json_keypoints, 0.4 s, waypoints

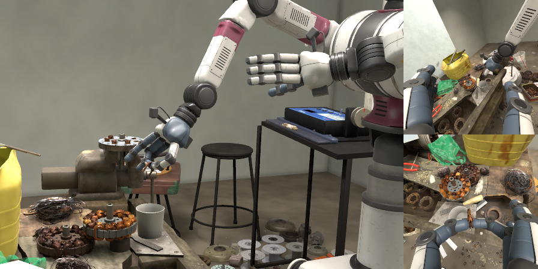R 718 -114 881, 63 16 -76, 25 -97 0, 3, tips 0 -11 128, 23 79 145, 0 9 129, -23 77 145. L 533 128 1125, 71 -66 -25, -70 -61 -38, 126, tips 0 76 145, 23 -74 147, 0 -74 147, -23 -74 147. Camera 1101 1153 1233, -37 -91 -19, -93 38 3
{"right": {"points": [642.7, -133.8, 972.3, 715.7, -103.2, 881.4, 721.3, -125.1, 881.3], "thumb": [0.0, -11.1, 127.7], "index": [23.0, 79.1, 145.0], "middle": [0.0, 9.2, 128.9], "ring": [-23.0, 77.3, 145.5]}, "left": {"points": [448.0, 206.5, 1155.1, 482.2, 83.5, 1096.7, 584.2, 171.9, 1152.7], "thumb": [0.0, 75.8, 144.9], "index": [23.0, -74.1, 146.5], "middle": [0.0, -74.1, 146.5], "ring": [-23.0, -74.1, 146.5]}}

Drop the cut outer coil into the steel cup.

{"right": {"points": [649.3, -96.1, 914.0, 722.8, -66.3, 823.4, 727.9, -85.9, 823.3], "thumb": [0.0, 6.1, 117.3], "index": [23.0, 78.9, 145.1], "middle": [0.0, -18.6, 101.1], "ring": [-23.0, 77.2, 145.6]}, "left": {"points": [448.1, 206.6, 1155.1, 482.3, 83.5, 1096.7, 584.2, 171.9, 1152.7]}}
